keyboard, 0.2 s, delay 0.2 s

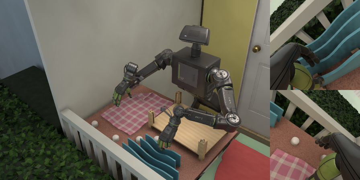R -137 1061 1385, 0 100 0, -72 0 -69, 96, tips 15 -12 123, 21 106 124, 4 106 125, -13 107 122, -28 104 102. L 99 1160 1073, 0 100 0, 70 0 71, 33, tips 15 -22 124, 24 -70 125, 6 -70 125, -10 -40 66, -22 -39 59. Base. Camera 1281, -4 58 82, 100 6 0

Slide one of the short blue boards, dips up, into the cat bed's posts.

L> d1 f2 x2 thumb 0 5 1 index 0 -4 1 middle 0 -3 1 little -1 0 0
